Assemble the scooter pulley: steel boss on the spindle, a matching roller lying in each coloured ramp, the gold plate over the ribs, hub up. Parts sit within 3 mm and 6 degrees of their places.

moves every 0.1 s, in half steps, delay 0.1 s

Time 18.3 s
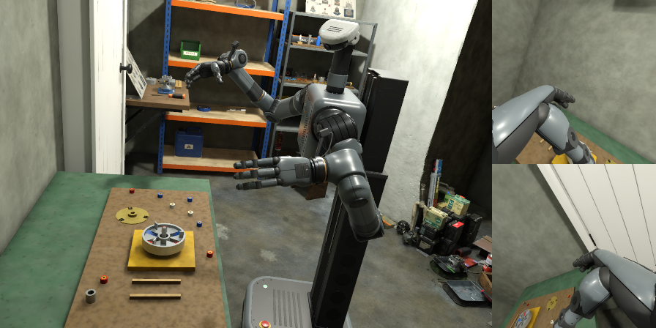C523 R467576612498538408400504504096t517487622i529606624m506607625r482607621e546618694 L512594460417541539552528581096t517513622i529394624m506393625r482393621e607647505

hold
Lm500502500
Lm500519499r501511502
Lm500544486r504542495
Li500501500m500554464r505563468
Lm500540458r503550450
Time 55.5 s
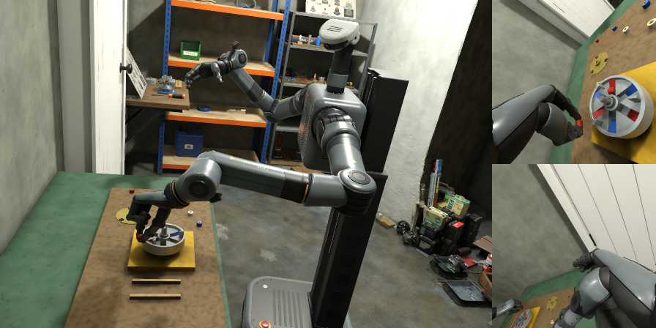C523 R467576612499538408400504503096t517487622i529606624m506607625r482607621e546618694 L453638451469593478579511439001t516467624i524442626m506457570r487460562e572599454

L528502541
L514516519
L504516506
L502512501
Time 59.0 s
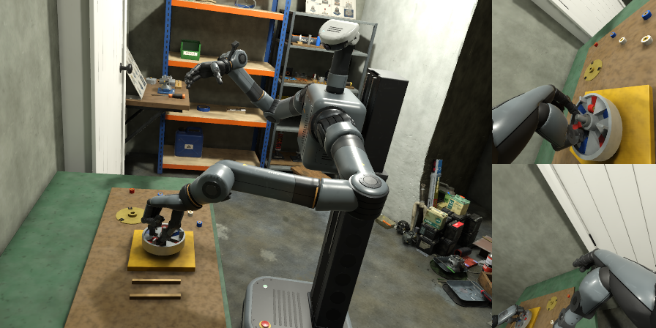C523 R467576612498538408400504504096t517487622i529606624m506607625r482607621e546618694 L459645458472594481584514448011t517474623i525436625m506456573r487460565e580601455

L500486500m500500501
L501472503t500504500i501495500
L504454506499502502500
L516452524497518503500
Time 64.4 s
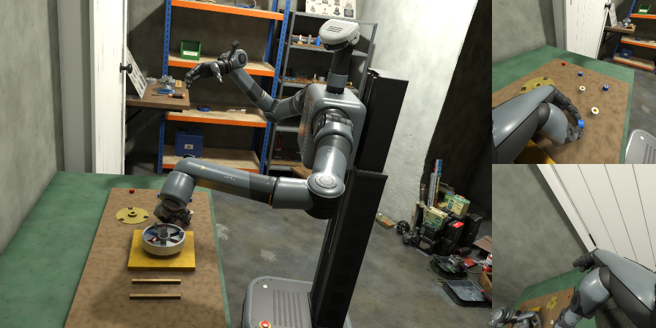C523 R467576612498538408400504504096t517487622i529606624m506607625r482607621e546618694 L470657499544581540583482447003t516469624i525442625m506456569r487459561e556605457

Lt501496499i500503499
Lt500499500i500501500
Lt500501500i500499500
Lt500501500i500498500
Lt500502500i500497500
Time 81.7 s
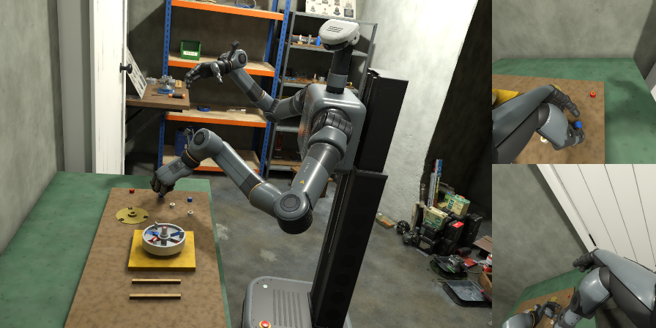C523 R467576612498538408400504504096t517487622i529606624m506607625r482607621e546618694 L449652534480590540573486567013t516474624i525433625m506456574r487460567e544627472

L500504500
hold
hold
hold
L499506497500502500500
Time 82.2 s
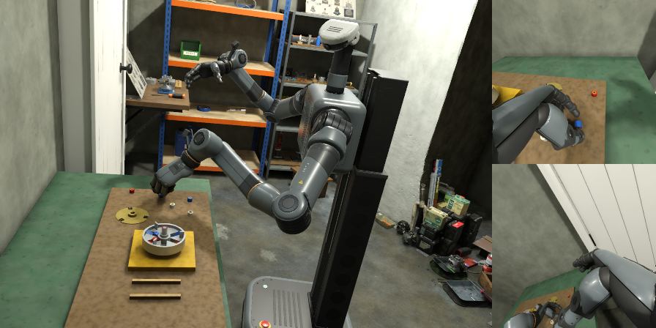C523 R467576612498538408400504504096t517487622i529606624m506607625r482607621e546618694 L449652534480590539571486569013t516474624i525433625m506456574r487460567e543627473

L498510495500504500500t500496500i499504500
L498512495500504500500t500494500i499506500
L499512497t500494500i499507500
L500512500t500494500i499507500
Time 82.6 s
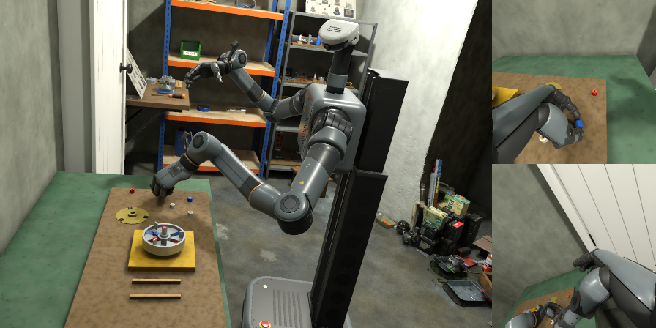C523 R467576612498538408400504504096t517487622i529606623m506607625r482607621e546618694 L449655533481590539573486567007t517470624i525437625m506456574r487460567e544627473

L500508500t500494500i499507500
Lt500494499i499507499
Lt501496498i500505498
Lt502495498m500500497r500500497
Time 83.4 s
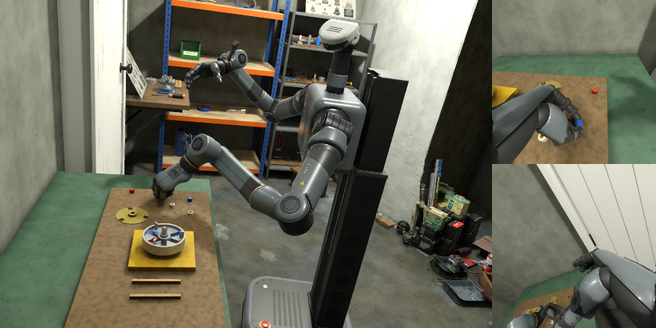C523 R467576612498538408400504504096t517487622i529606623m506607625r482607621e546618694 L449656533481590540573486567001t517467624i524442625m506456571r487460563e545628473

L509476460496524498500e524460460
L513472436494542498500e543436442
L518468414494554499500e558418436
L523468401494560499500e565410441
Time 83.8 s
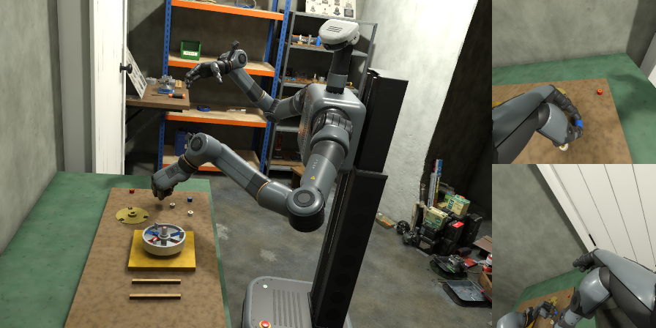C523 R467576612498538408400504504096t517487622i529606624m506607625r482607621e546618694 L451651523491591540586487549001t516467624i524443625m506456569r487459562e550620466

L524468395494560499500
L523468397493558501500
L523470397493558501500
L526474396493558501500e521470492
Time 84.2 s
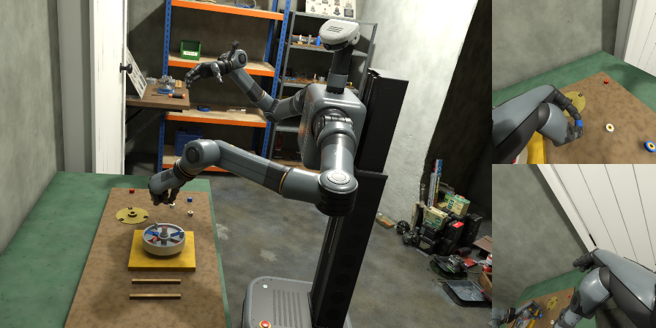C523 R467576612498538408400504503096t517487622i529606624m506607625r482607621e546618694 L457644500508593535599489507001t516467624i524443625m506456569r487459562e563601455

L528476396493558501500e510494498
L529480397493560501500
L527486403495560502500
L525492413497556503500
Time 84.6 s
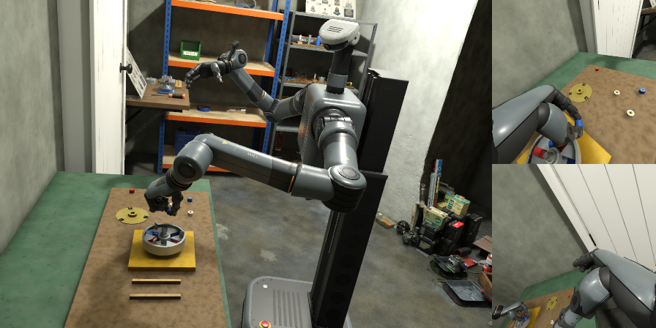C523 R467576612498538408400504504096t517487622i529606624m506607625r482607621e546618694 L463639477518595525593491465001t516467624i524443625m506456569r487459562e566597454

L520502439497538501500
L513512464498518499500
L506514485
L502510496498502499500
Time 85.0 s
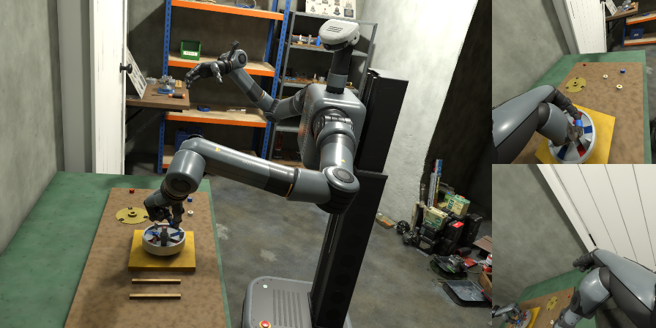C523 R467576612498538408400504504096t517487622i529606624m506607625r482607621e546618694 L467639465522596519583492444001t516467624i524443625m506456569r487459562e562599455

hold
hold
L502502501
hold
hold
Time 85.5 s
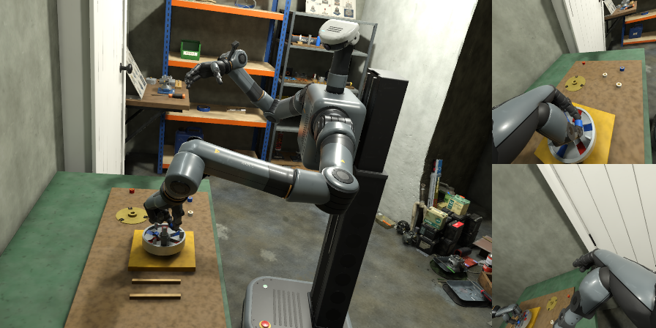C523 R467576612498538408400504504096t517487622i529606624m506607625r482607621e546618694 L467640465522596518583491444001t516467624i524443625m506456569r487459562e562599455

hold
L499504502498498499500
L499508502495498496500
L500514500495498496500
L500516500496498498500
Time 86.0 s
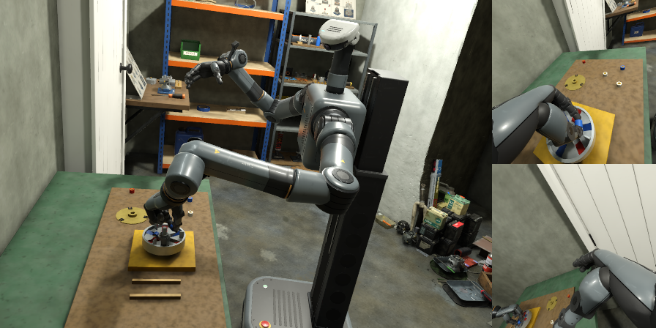C523 R467576612498538408400504504096t517487622i529606624m506607625r482607621e546618694 L467641465523596517583489445001t516467624i524443625m506456569r487459562e562599455

L502514501498498499500
L500510500
L500508500
L500506500
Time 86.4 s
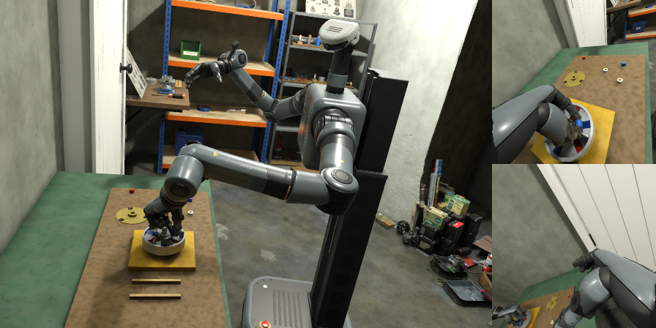C523 R467576612498538408400504504096t517487622i529606624m506607625r482607621e546618694 L467644465524596515583488446001t516467624i524443625m506456569r487459562e562600455

hold
hold
hold
hold
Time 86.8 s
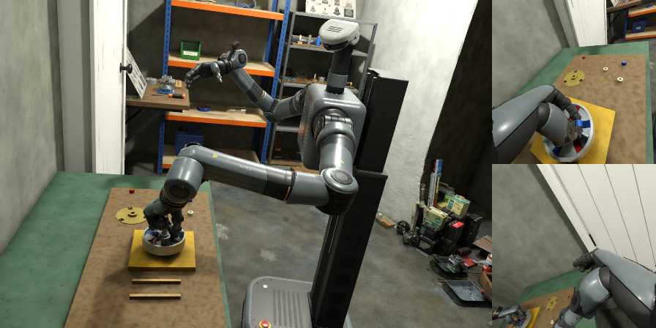C523 R467576612498538408400504504096t517487622i529606624m506607625r482607621e546618694 L467645465524596515584488446001t516467624i524443625m506456569r487459562e562600455

hold
hold
Lt501497499i500503499r500500499
Lt500499500i500501500r500500499
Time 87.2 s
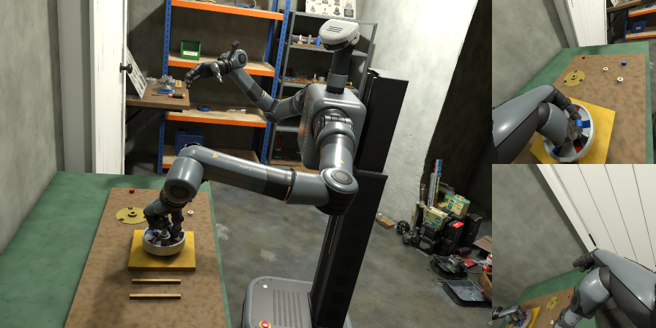C523 R467576612498538408400504504096t517487622i529606623m506607625r482607621e546618694 L467645465524596515584488446001t516467624i524443625m506456569r487459562e562600455

Lt500501500i500499500r500500501
Lt500501500i500498500r500500501
Lt500502500i500497500
Lt500503500i500497500
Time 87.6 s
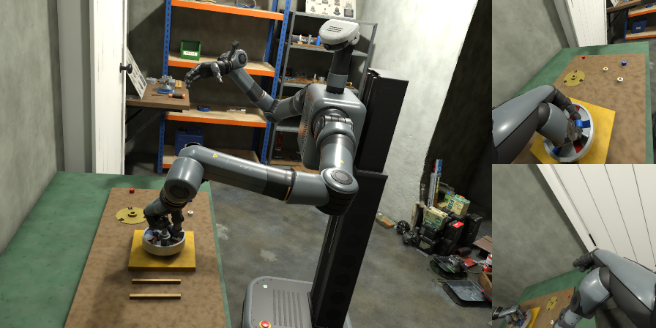C523 R467576612498538408400504504096t517487622i529606624m506607625r482607621e546618694 L467645465524596515584488446003t516468624i525442625m506456569r487459563e562600455

Lt500504500i500496500
Lt501505500i501496500
Li501496500
Lt501504500
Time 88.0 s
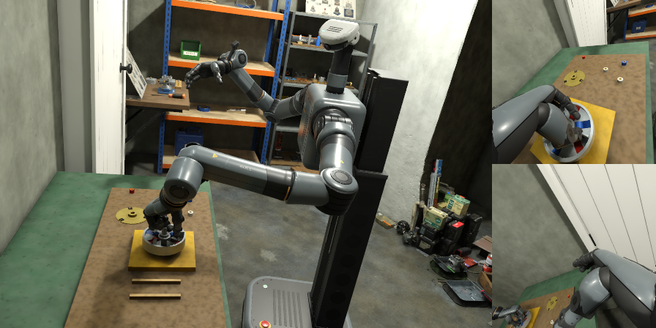C523 R467576612498538408400504504096t517487622i529606624m506607625r482607621e546618694 L467645465524596515583488446006t516470623i525439624m506456569r487459563e562600455

L502498501i500497501
L502490501t501501501m500500506r500501504
L502480505501500498500t502499500i500499500m500500505
L502472520503504497500t502501500i500499499m500500504
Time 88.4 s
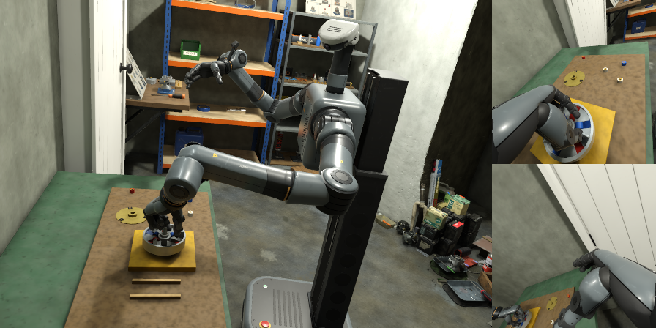C523 R467576612498538408400504504096t517487622i529606623m506607625r482607621e546618694 L467644465524596515583488446009t515471623i525436625m506456571r487459564e562600455

L503474543504508495500t501504500i500497500
L503488573508512492500t501506501i501496501
L502502595511514490500
L502510601510514487500i500498500e473512508
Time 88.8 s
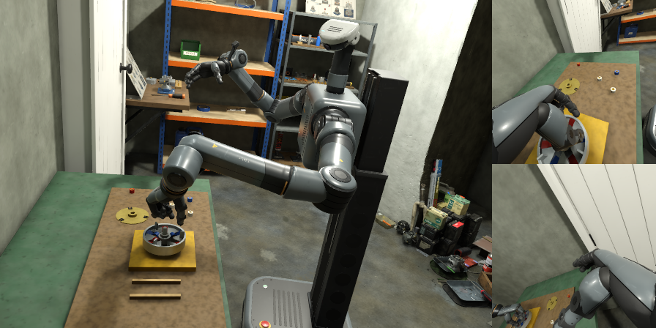C523 R468576612498538408400504504096t517487622i529606624m506607625r482607621e546618694 L468640474529594517580487441012t517474623i525433625m506456575r487460566e560600455

L504514602510514487500e469516511
L504514602509514489500e468524514
L505516605509514489500e464528517
L505518605509514489500e463530521
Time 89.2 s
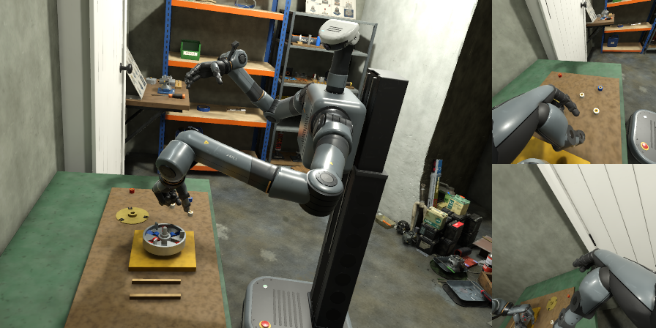C523 R467576612498538408400504504096t517487622i529606624m506607625r482607621e546618694 L469643497540590520571484432016t517476624i525431625m506456575r487460566e553604458

L504520602509514489500e458532525
L504522602509514489500
L504524596507514488500
L502524575506512492500
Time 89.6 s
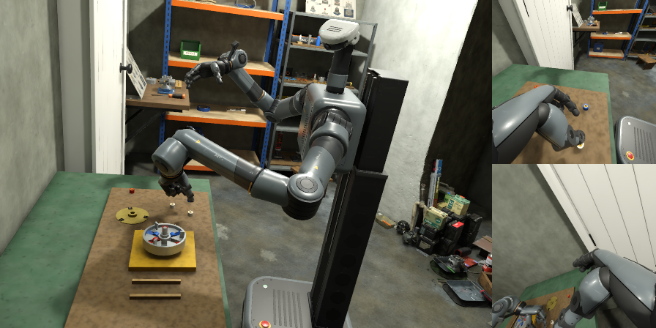C523 R467576612498538408400504504096t517487622i529606624m506607625r482607621e546618694 L470647519550584521562482423016t517476624i525431625m506456575r487460566e544610463

L502522551505508493500
L502516529
L501510513
L500506504
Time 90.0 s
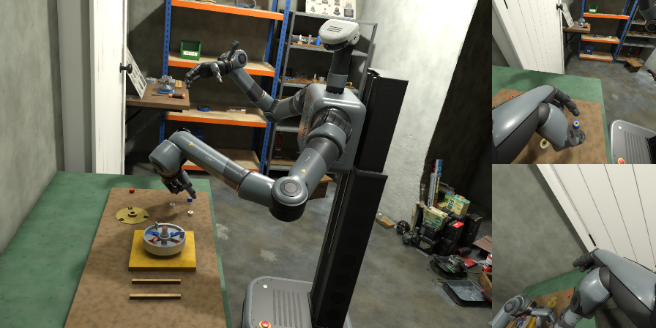C523 R467576612498538408400504504096t517487622i529606624m506607625r482607621e546618694 L470651532556581520555482419016t517476624i525431625m506456575r487460566e538615468

L502504501
hold
hold
hold
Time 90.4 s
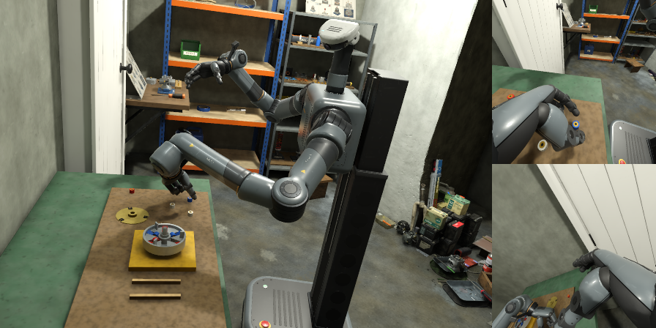C523 R467576612498538408400504504096t517487622i529606624m506607625r482607621e546618694 L470652532555581520556482419016t517476624i525431625m506456575r487460566e538616469

L497504501
L497508501
L497512503
L499516502t500496500i500503500
L499516502t500494500i500505500
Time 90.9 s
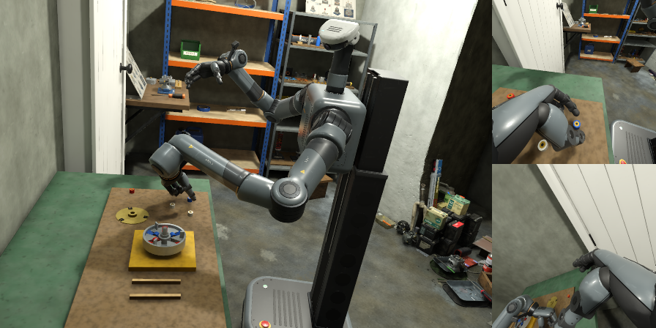C523 R467576612498538408400504504096t517487622i529606624m506607625r482607621e546618694 L470654533556581520556482419016t517476624i525431625m506456575r487460566e538617469

L500512500t500494500i500505500
L498508499t500495500i500505500
L500506500t500495500i500505500
Lt500495500i500505500
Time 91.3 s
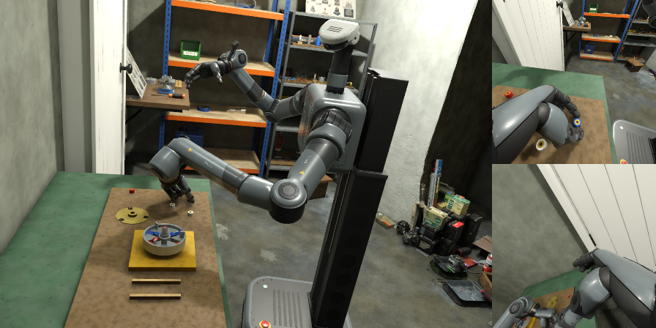C523 R467576612498538408400504504096t517487622i529606624m506607625r482607621e546618694 L470657533556581520556482419006t517470624i525437625m506456575r487460566e538618470

Lt500499500
Lt501496498i500504498m500500499
Lm500500497r500500497
Lt501494499i500505499
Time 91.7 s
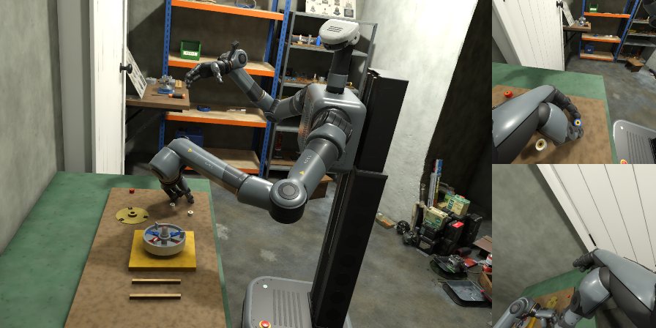C523 R467576612498538408400504504096t517487622i529606624m506607625r482607621e546618694 L470657533555581520556482419003t517468624i525440625m506456575r487460566e538618470

L499490497499500502500m500500497r500500497
L497482492496502509500m500500497r500499498
L494476473491510531500
L490476454485518550500
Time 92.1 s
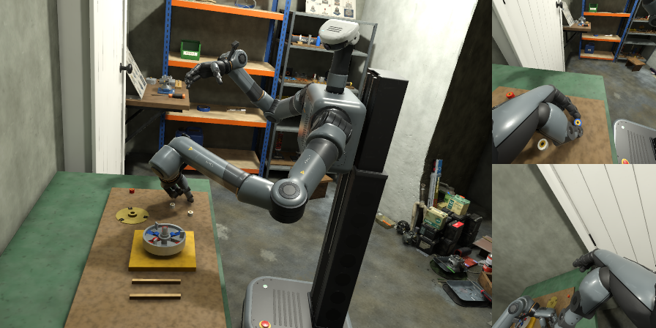C523 R467576612498538408400504504096t517487622i529606624m506607625r482607621e546618694 L469655532553583519556483419002t517467624i525439626m506456570r487459563e539617469

L488480442483522560500
L487486435485522563500
L486494431489522565500
L485498428492522564500
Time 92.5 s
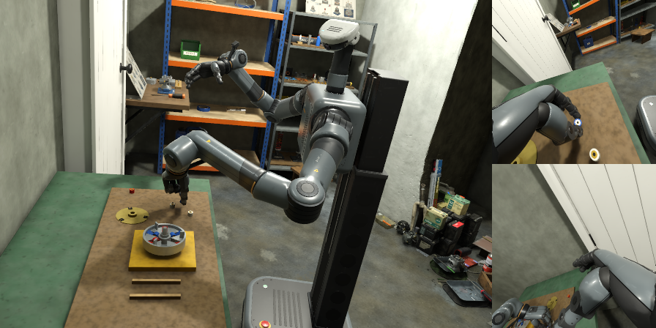C523 R467576612498538408400504504096t517487622i529606624m506607625r482607621e546618694 L465652520515599503548495412002t517467624i525439626m506456569r487459562e549612462

L486504426494524565500
L487512429496522564500
L491518441498518554500
L493520456498512539500
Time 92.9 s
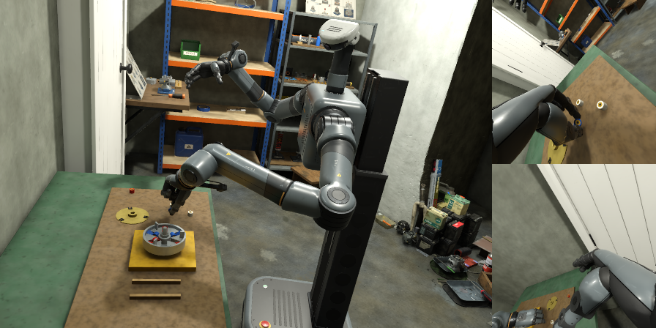C523 R467576612498538408400504503096t517487622i529606623m506607625r482607621e546618694 L461652504467594500531511405002t517467624i525439626m506456569r487459562e567614459

L494518473498506521500
L496514489499502506500
L499508497
L500504500
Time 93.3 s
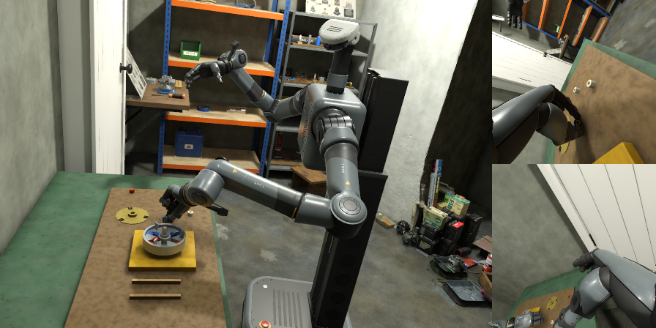C523 R467576612498538408400504504096t517487622i529606624m506607625r482607621e546618694 L459656498450586502523516404002t517467624i525439626m506456569r487459562e573619461

hold
hold
hold
Lt501498499i500503499
Lt499500500i500501500
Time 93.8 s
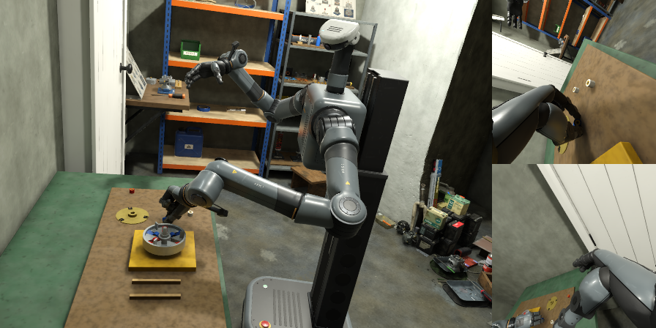C523 R468576612498538408400504504096t517487622i529606624m506607625r482607621e546618694 L459656498450587502523516404002t516467624i525439626m506456569r487459562e573619461

Lt500501500i500499500
Lt500502500i500498500
Lt501502500i500497500
Lt501503500i501497500
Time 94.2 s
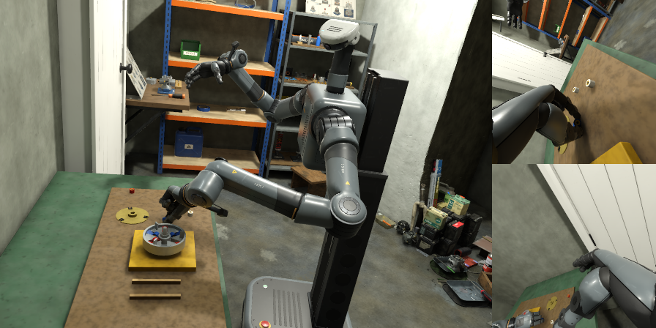C523 R468576612498538408400504504096t517487622i529606624m506607625r482607621e546618694 L459656498450587502523516404004t515468624i525438626m506456569r487459562e573619461

Lt501507500i500494500m500500502r500501502
Lt501508500i500496499m500500504r500501503
Lt502508500i500499499m500500504r500501503
Lm500500503r500500502
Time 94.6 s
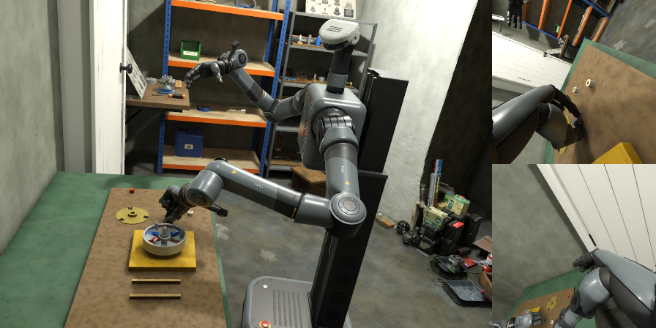C523 R467576612498538408400504504096t517487622i529606624m506607625r482607621e546618694 L459656498450587502523516404010t516471623i525433625m506456571r487459564e573619461

L500496500t502506500i500499500
L500488500500496500500t502506501m500500501r500500501
L500480500500478500500t501503501
L499478502499452497500t500498500
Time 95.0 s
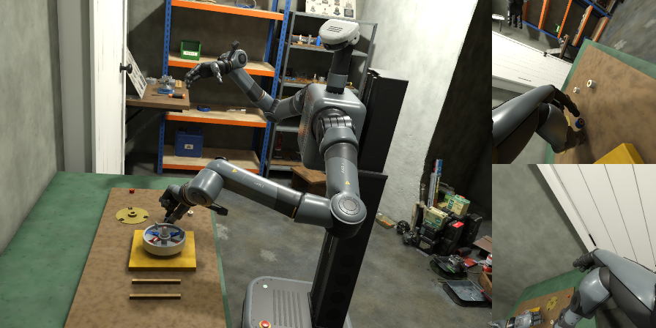C523 R467576612498538408400504504096t517487622i529606624m506607625r482607621e546618694 L459655498450587502524515404016t518478623i525433625m506456574r487460566e574618461

L502482505499436497500t499496500
L500484509500432500500e521540522
L499488508502430501500
L496492505502428501500
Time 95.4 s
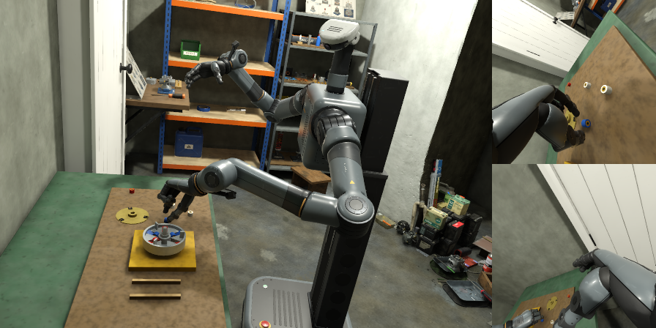C523 R468576612498538408400504503096t517487622i529606624m506607625r482607621e546618694 L459651498456588481562514422014t517475624i525432625m506456574r487460566e579620462

L496496505500428500500
L498496506500428500500
L498498504500428500500
L497502503498428499500
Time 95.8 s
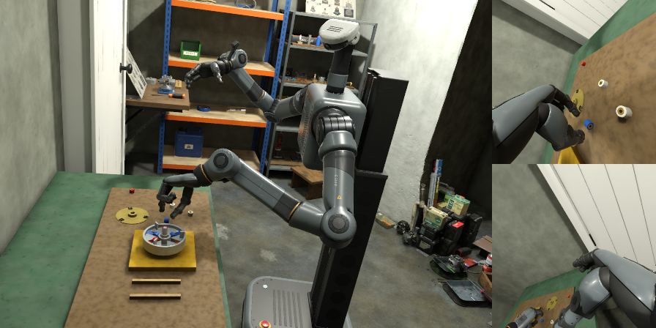C523 R467576612498538408400504504096t517487622i529606623m506607625r482607621e546618694 L459650498472588462593515465014t517475624i525432625m506456574r487460566e573636473

L497504503498434499500
L498504504500446500500
L498504504500462500500
L499506502501478498500
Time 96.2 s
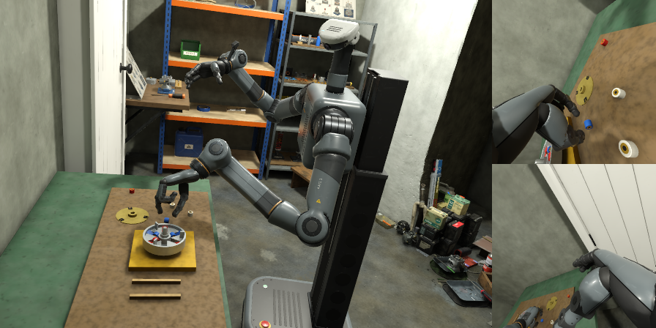C523 R467576612498538408400504504096t517487622i529606624m506607625r482607621e546618694 L459650498492588454598515512014t517475624i525432625m506456575r487460566e561644484

L500506500501490498500
L500506500498496499500
hold
L500500500500500500500
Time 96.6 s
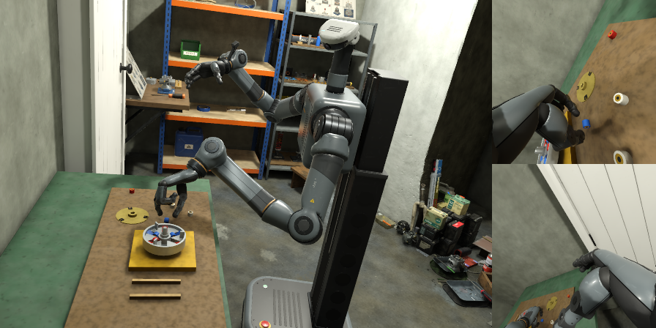C523 R467576612498538408400504504096t517487622i529606624m506607625r482607621e546618694 L459651498498588453596514523014t517475624i525432625m506456575r487460566e558645487

hold
hold
L499506502500496500500
L500510504500492500500t500498500i500502500
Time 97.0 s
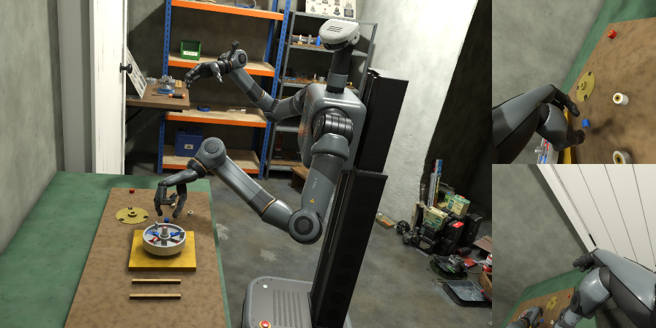C523 R467576612498538408400504504096t517487622i529606624m506607625r482607621e546618694 L459652498498588453596515523014t517475624i525432625m506456575r487460566e558645487

L500514504500492500500t500496500i500504500
L499514502500494500500t500496500i500504500
L500510500t500496500i500504500
L500506500t500496500i500504500
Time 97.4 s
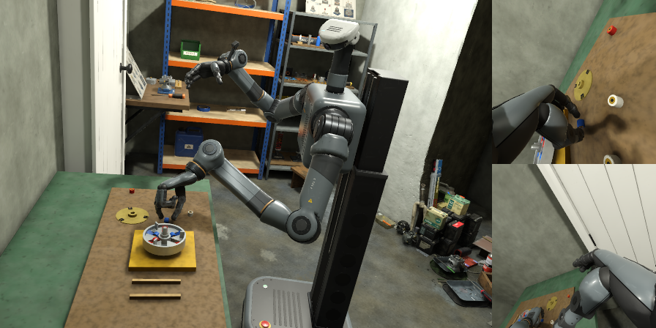C523 R467576612498538408400504504096t517487622i529606624m506607625r482607621e546618694 L459654499501588453595515528008t517471624i525436625m506456575r487460566e557646489

L500504500t500496500i500504500
Lt500496500i500505500
Lt500496500i500505500
Lt500499500i500501500
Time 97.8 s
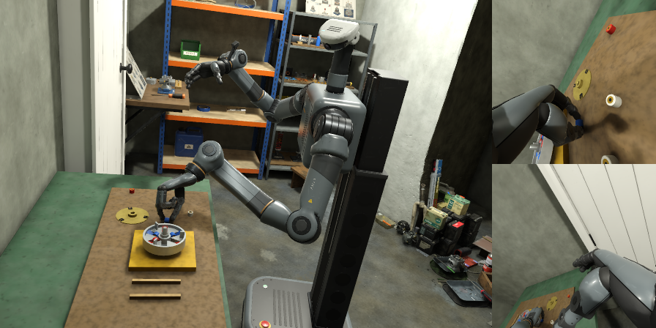C523 R467576612498538408400504504096t517487622i529606624m506607625r482607621e546618694 L459655499501588453595514528002t517467624i525441625m506456575r487460566e557646489

L501498498t501497499i500504499m500500499r500500499
L502490496i500504498m500500497r500500497
L501480492t501495498i500506498
L502464475503498499500m500500497r500500497
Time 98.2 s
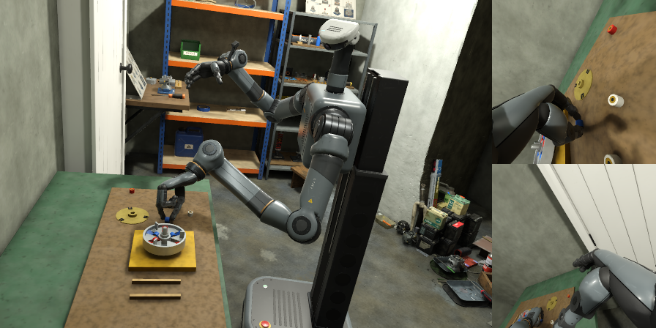C523 R467576612498538408400504504096t517487622i529606624m506607625r482607621e546618694 L459654498501588453595514528001t517467624i525442625m506456573r487460564e557646489

L505448454504494500500t500495499m500500497r500499498
L507436438506492501500r500499498
L509432425508492501500
L508434416508492501500e492480473
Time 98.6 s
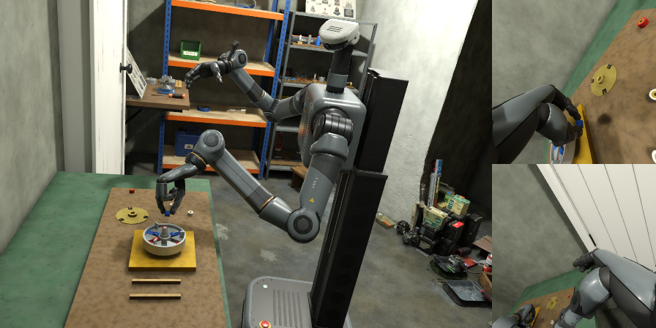C523 R467576612498538408400504504096t517487622i529606623m506607625r482607621e546618694 L460642487502590457593513533001t516466623i524442625m506456569r487459562e555644487

L511438411506492501500
L511450404508492501500
L512466403509490500500
L511506415506492501500
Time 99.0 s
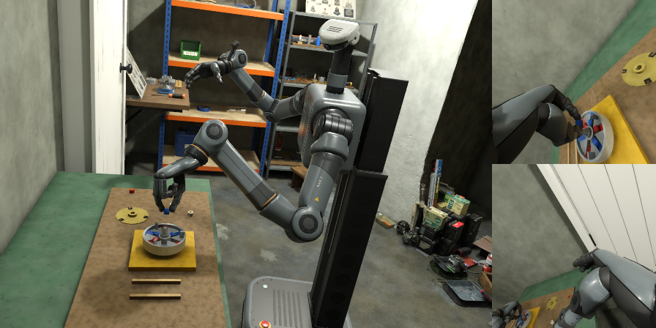C523 R467576612498538408400504504096t517487622i529606623m506607625r482607621e546618694 L463630468504593463591511539001t516466624i524442625m506456569r487459561e555640481

L508540436504494502500
L507548464502496501500
L503536488
L500524500
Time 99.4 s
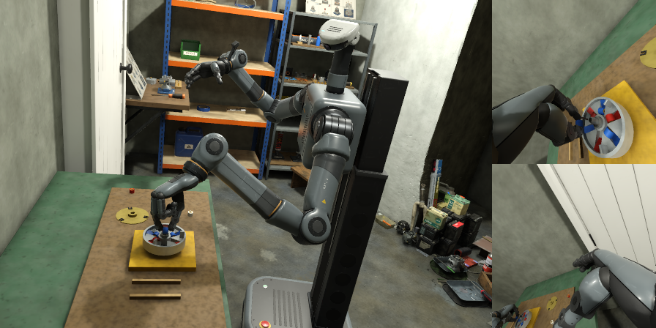C523 R467576612498538408400504504096t517487622i529606623m506607625r482607621e546618694 L465637456505594467590510543001t516466624i524442625m506456569r487459561e559641481

L499512502
L500506500
Lt502495499
hold
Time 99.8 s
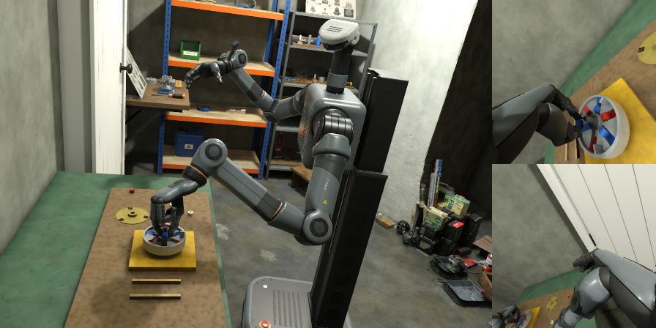C523 R467576612498538408400504504096t517487622i529606624m506607625r482607621e546618694 L464640456505594466590511543001t516466624i524442625m506456569r487459561e561642481

hold
hold
L499504502499494502500
L499508502500490504500
